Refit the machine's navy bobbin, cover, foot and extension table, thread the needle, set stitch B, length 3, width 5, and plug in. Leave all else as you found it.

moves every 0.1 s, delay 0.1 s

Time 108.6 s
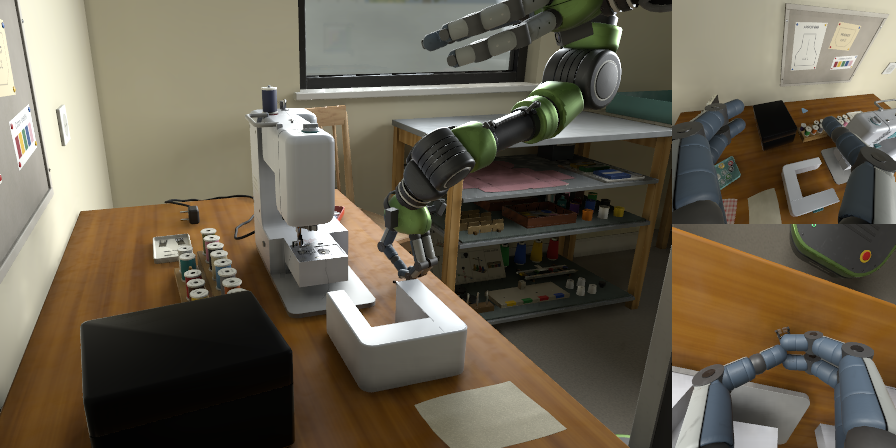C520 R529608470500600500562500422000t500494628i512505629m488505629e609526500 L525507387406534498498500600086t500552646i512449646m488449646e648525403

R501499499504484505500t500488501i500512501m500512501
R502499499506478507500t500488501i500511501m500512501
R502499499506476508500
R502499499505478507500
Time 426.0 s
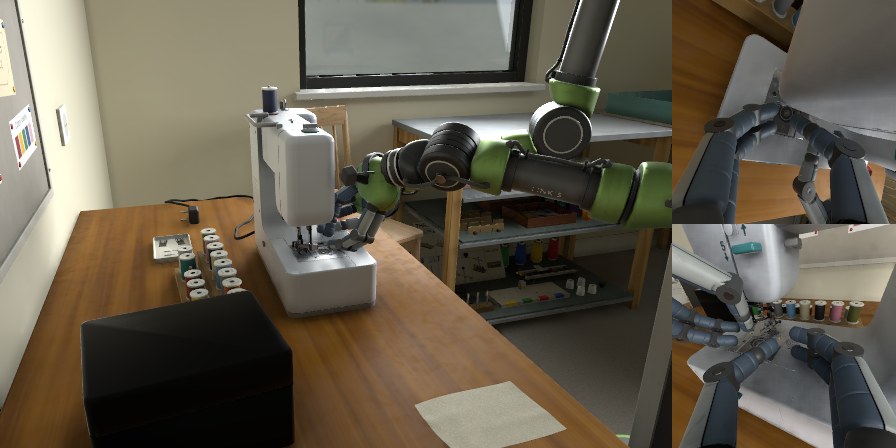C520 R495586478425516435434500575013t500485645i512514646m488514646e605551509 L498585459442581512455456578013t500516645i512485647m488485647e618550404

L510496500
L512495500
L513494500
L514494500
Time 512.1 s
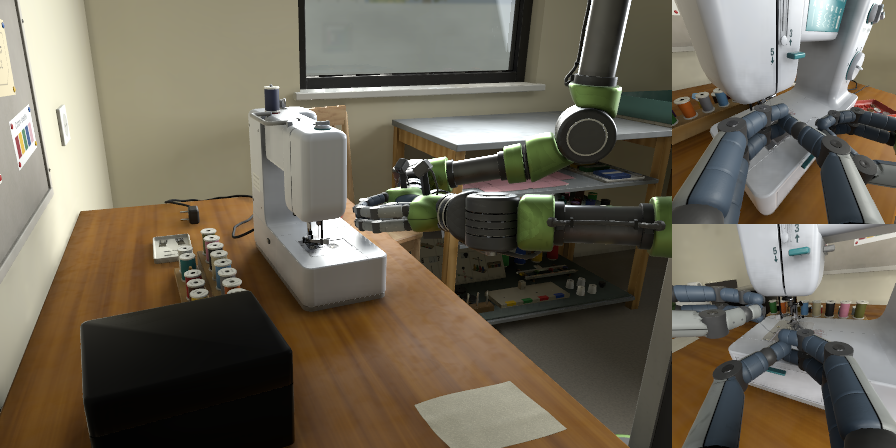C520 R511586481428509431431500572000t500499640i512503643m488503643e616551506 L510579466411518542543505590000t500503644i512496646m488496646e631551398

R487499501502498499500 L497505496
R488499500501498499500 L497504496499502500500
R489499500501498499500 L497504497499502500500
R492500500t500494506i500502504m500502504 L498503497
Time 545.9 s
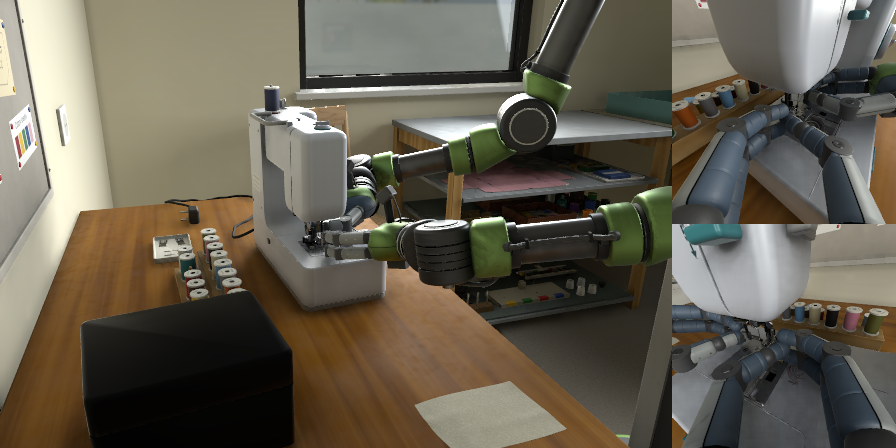C520 R489587474436516425424500565000t500498640i512501643m488501643e590547512 L497587457417521552555510583000t500505644i512496646m488497646e615549400

hold
hold
hold
hold
hold
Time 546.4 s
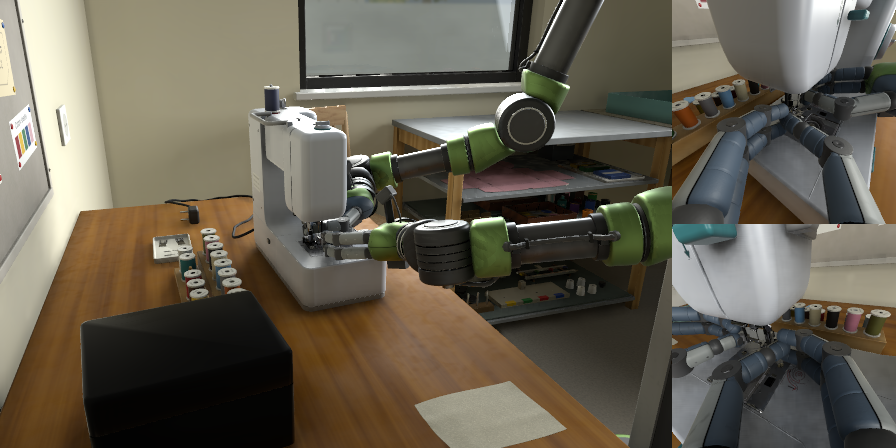C520 R488587474436516425424500565000t500498640i512501643m488501643e589547511 L497587457417521552555510583000t500505645i512496646m488497646e615549400

hold
R500499499
R499499499
R498499498
R498499498500499500500
R498500497
R498500497500498500500
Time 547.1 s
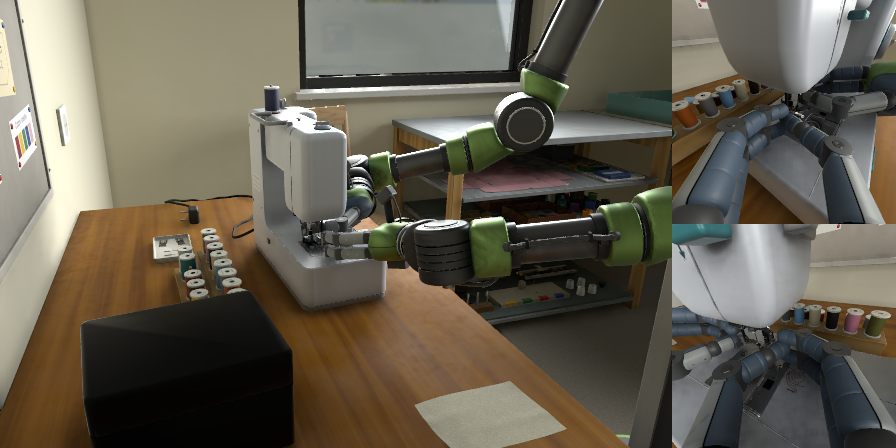C520 R487587473436516424424500564000t500498640i512501643m488501643e588547512 L497587457417521552555510583000t500505644i512496646m488497646e615549400

hold
hold
hold
hold
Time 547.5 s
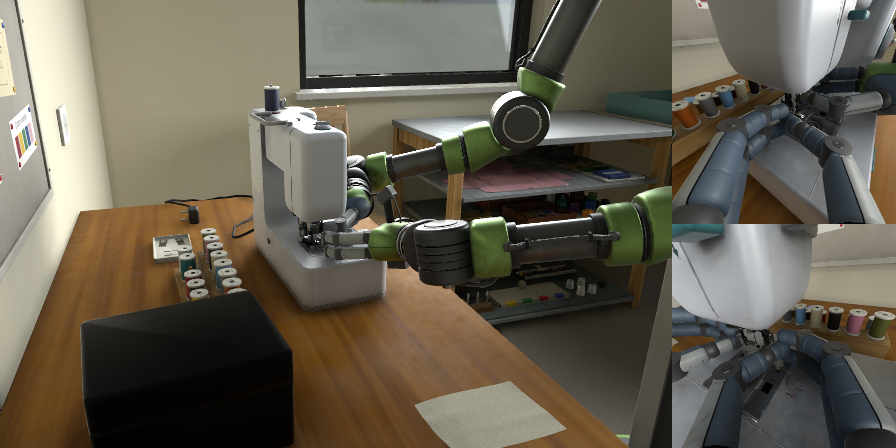C520 R486587473438516423422500563000t500498640i512501643m488501643e587546512 L497587457417521552555510583000t500505645i512496646m488497646e615549400

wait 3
R499499499
R497498499
R496498500
R496499500
R497499501500501500500
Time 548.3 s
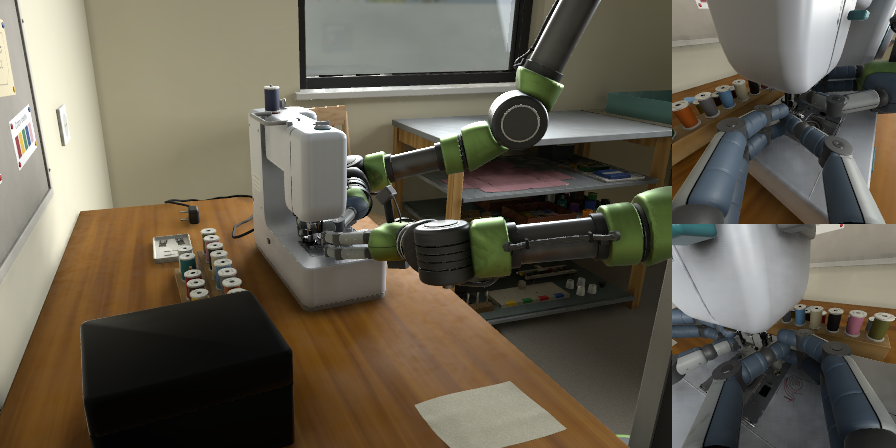C520 R486587472438516423422500563000t500498640i512501643m488501643e586546512 L497587457417521552555510583000t500505645i512496646m488497646e615549400

R499499501500502500500
R500498501
R501498501500502500500
R502499502
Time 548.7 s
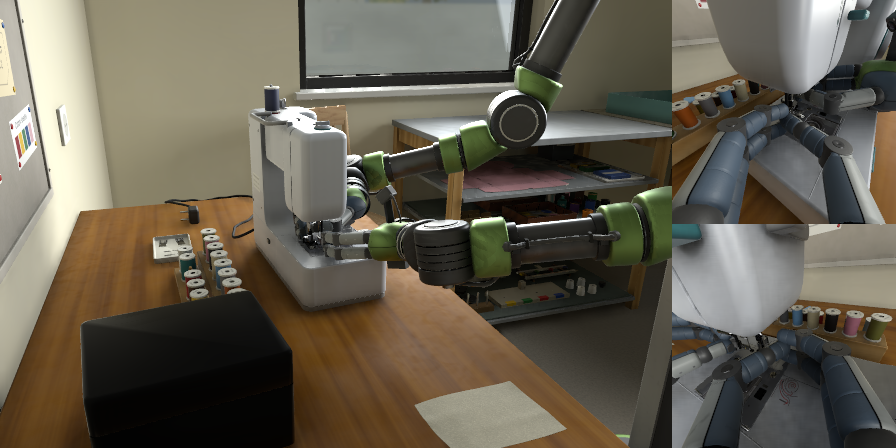C520 R485587473437516424423500564000t500498640i512501643m488501643e585546512 L497587457417521552555510583000t500505645i512496646m488497646e615549400

R504499503500502500500
R505499504500502500500
R507499504500502500500
R507499504500502500500
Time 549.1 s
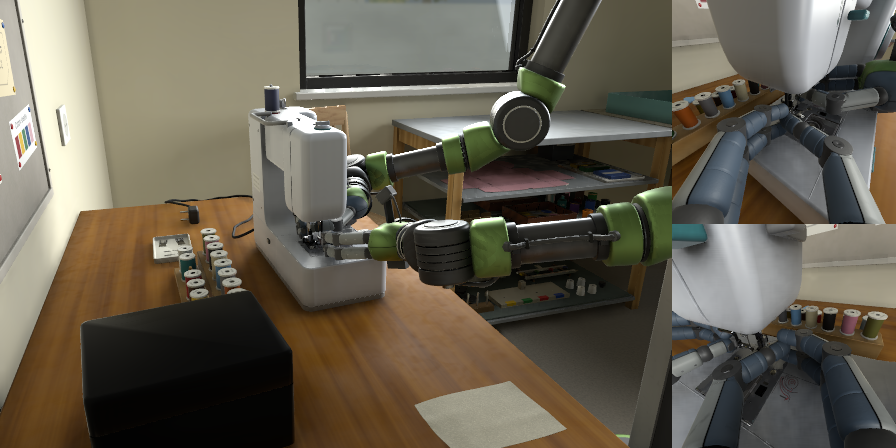C520 R485587474435516425424500566000t500498640i512501643m488501643e587546512 L497587457417521552555510583000t500505645i512496646m488497646e615549400

R508500504500502500500
R507499504
R507499504
hold
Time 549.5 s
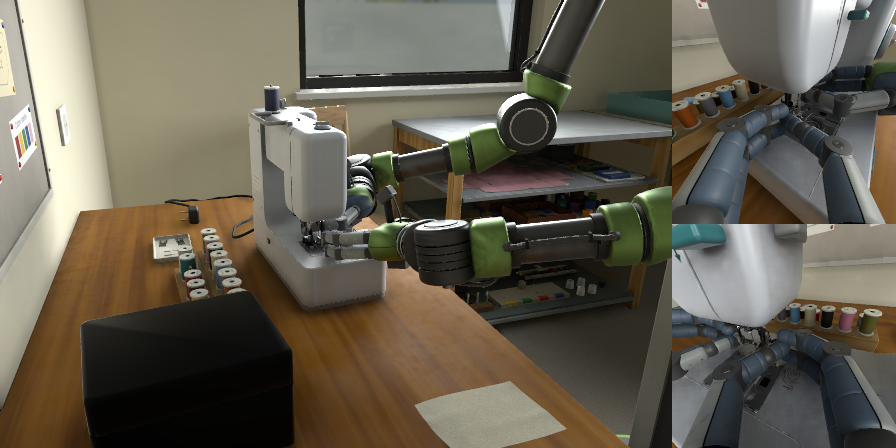C520 R487587475434516427426500567000t500498640i512501643m488501643e590547511 L497587457417521552555510583000t500505645i512496646m488497646e615549400

hold
hold
hold
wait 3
R501500497500499500500
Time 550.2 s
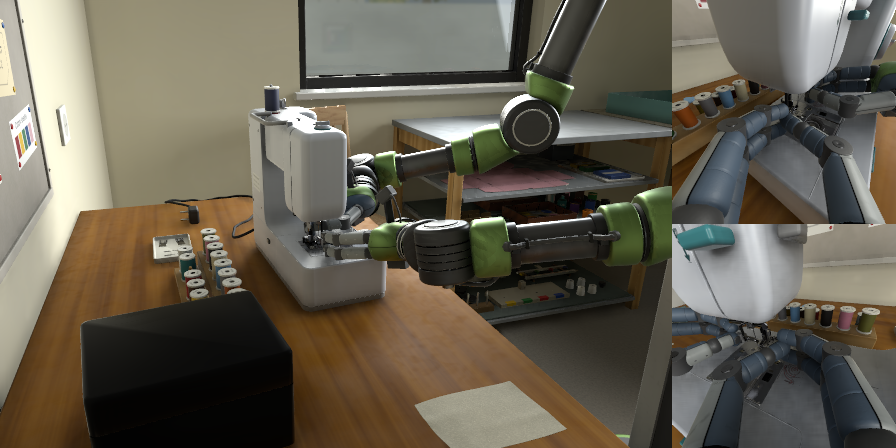C520 R488586476434516427426500567000t500498640i512501643m488501643e592548511 L497587457417521552555510583000t500505645i512496646m488497646e615549400

R502500495499498501500
R502500493499497501500
R502500493500497501500
R502500495
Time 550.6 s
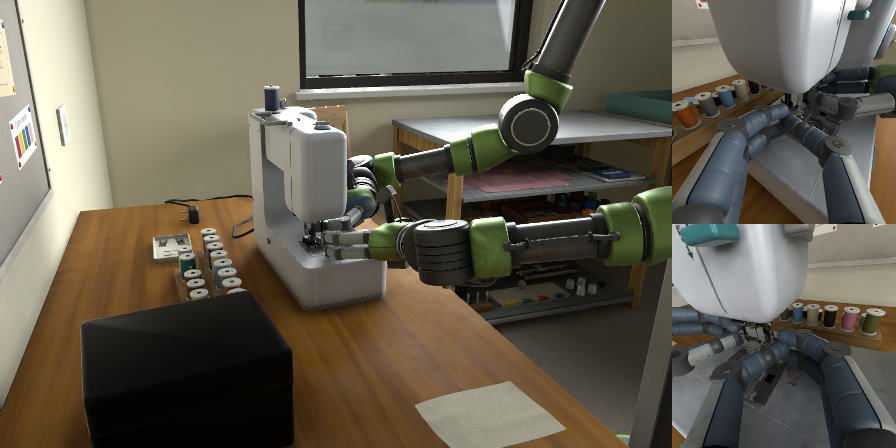C520 R489587474435515426425500566000t500498640i512501643m488501643e591547511 L497587457417521552555510583000t500505645i512496646m488497646e615549400

hold
R504499499
R505499501
R507499502
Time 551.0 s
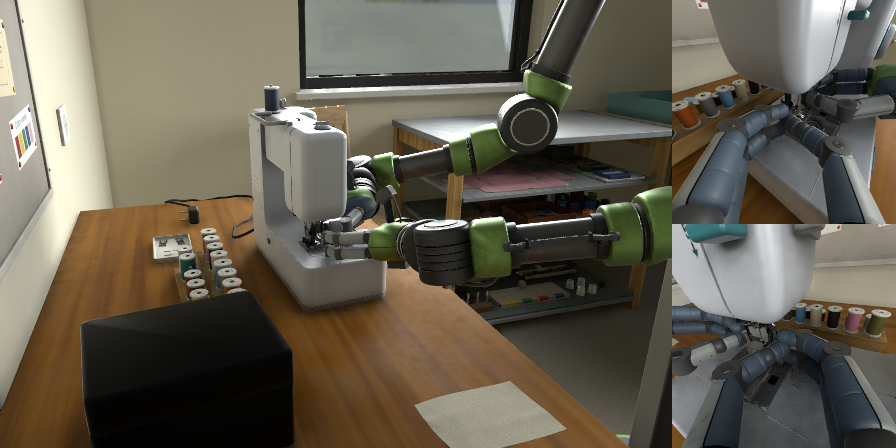C520 R489587473436515425424500565000t500498640i512501643m488501643e590547511 L497587457417521552555510583000t500505645i512496646m488497646e615549400

R507499503
hold
R503499502
R499499502
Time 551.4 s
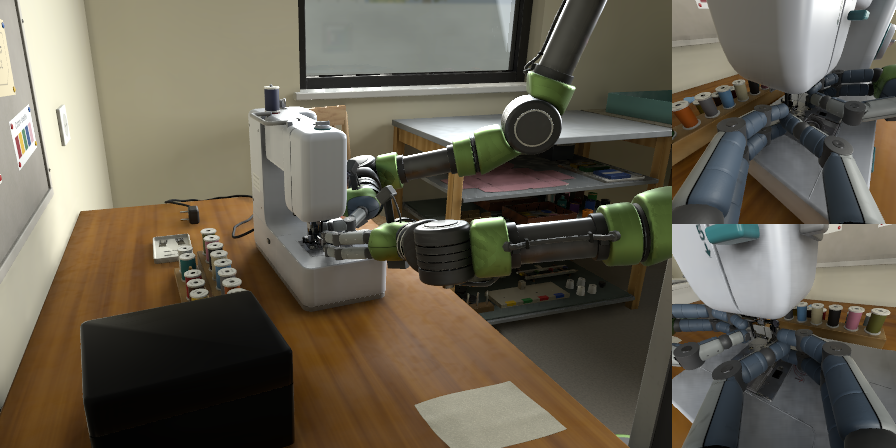C520 R491587474436515425424500565000t500498640i512501643m488501643e592548511 L497587457417521552555510583000t500505645i512496646m488497646e615549400

R496499502
R493499501
R493499499
R495500498
